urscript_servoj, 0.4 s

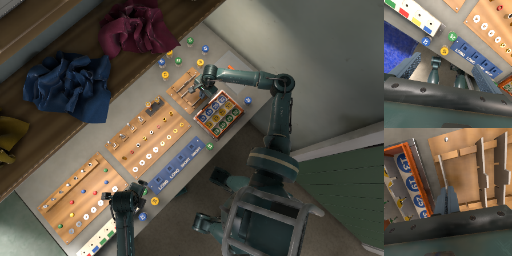R joints 54 82 -62 94 -87 77 -58, 416 -463 42, 8 16 -98, 92 -39 1, 3. L joints 108 26 -91 89 106 -97 64, 472 90 232, 0 0 -100, 0 -100 0, 110. Torso joints 276. Base. Camera 292 -33 1239, 9 -21 -97, -93 -38 0
servoj([0.9505, 1.4353, -1.0800, 1.6427, -1.5115, 1.3472, -1.0049]) # right
rq_move(248) # right
servoj([1.8806, 0.4582, -1.5901, 1.5565, 1.8485, -1.6915, 1.1126]) # left
rq_move(0) # left
set_torso([0.276])
set_base([0.000, 0.000, 0.0000])

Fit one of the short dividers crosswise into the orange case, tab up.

servoj([0.9618, 1.4400, -1.0697, 1.6489, -1.5077, 1.3684, -1.0005]) # right
rq_move(254) # right
